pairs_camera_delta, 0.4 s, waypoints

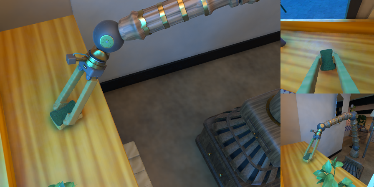R -257 65 1047, -52 73 45, -61 -68 41, 46. Camera 2055, 4 -53 -84

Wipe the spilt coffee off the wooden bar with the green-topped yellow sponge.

position x=-16 y=-26 z=+18 rotation rx=+0.3 ry=-0.1 rz=+0.2 grip=-2
